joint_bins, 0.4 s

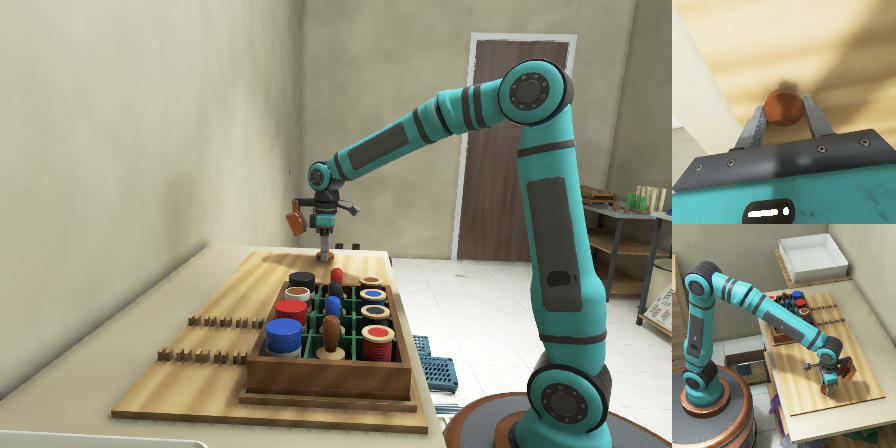R joints 42 8 108 0 64 -35, 543 -430 37, 0 0 -100, 12 99 0, 51. Camera 619 707 366, -9 -97 -21, -100 9 3

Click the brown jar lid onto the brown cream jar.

111 112 124 128 148 145 92
